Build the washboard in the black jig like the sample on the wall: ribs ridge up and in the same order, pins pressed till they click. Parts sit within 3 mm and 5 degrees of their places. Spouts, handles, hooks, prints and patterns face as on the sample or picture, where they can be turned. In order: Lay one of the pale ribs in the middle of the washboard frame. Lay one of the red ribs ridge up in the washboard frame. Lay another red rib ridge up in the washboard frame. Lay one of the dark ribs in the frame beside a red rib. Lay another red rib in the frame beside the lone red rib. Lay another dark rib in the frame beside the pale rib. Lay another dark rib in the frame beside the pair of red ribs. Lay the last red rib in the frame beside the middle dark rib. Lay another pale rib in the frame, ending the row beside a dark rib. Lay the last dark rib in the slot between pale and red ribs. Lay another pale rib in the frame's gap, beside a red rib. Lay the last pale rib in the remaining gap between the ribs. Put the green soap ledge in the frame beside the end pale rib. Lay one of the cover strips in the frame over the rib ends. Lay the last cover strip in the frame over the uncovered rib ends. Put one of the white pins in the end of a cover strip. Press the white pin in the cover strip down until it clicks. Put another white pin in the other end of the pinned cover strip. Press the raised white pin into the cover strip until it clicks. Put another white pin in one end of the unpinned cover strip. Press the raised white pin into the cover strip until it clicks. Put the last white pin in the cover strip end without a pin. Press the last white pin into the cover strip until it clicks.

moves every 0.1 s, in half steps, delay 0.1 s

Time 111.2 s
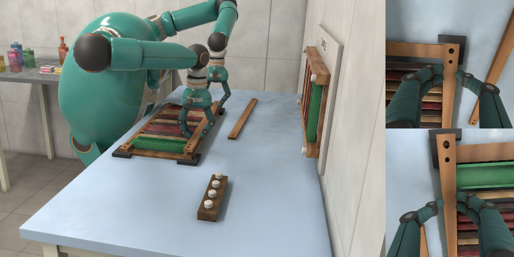C521 R506602511500600500403500524021t500481645i512519646m488519646e444534471 L526602592499600500597501477021t500520645i512482647m488482646e539514660

R500508500i500489496 L500508500
R500508500 L500510500
R500508500 L500510500
R500508500 L500508500
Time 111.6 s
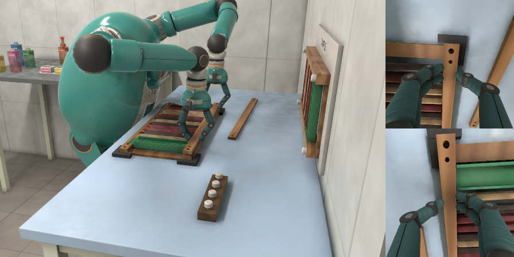C521 R506604511500600500403500524021t500481645i512518646m488519646e444535471 L525604592499600500597501477021t500519645i512482647m488481646e539515659

hold
Lt500487495i500511495
hold
hold
Rt500506498i500495499m500495499 Lt500493498i500506499m500505499
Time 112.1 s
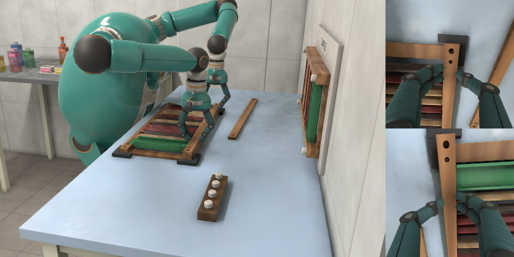C521 R506604511500600500403500524021t500480645i512518646m488518646e444535471 L525605592499600500597501477020t500520645i512482646m488482646e539515659

Rt500501500i500500501m500500501 Lt500499500i500500501m500500501
Rt500499500i500502500m500502500 Lt500501500i500498501m500498500
Rt500498500i500503500m500503500 Lt500502500i500497500m500497500
Rt500498500i500503500m500503500 Lt500503499i500496500m500496500
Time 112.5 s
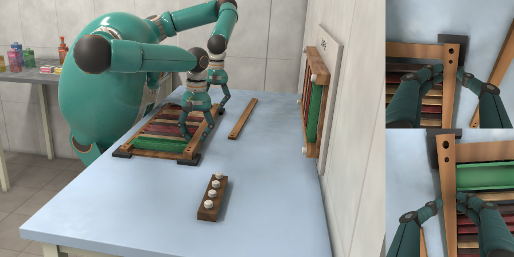C521 R506604511500600500403500524023t500479646i512519646m488519646e444535471 L525604592499600500597501477023t500521646i512481646m488481647e539515659

Ri500503500m500503500
R500502500t500499499
Ri500503500m500503500 Li500497500m500497500
R500498500i500503501m500503501 L500498500i500496501m500496501
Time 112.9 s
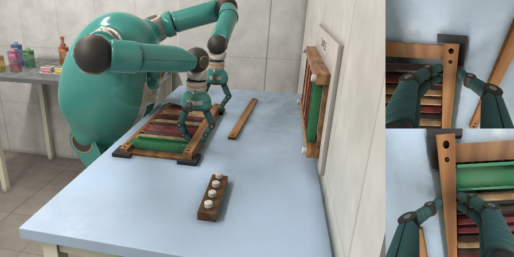C521 R506604511500600500403500524027t500477645i512520646m488520646e444535471 L525605592499600500597501477027t500524645i512479646m488479646e539516659

R500492500i500503501m500503501 L498492501
R501480502i500503501 L501480502i500498501
R503468505i500501500 L502466503m500499500
R518468522t500499501 L519466516t500500501m500501500
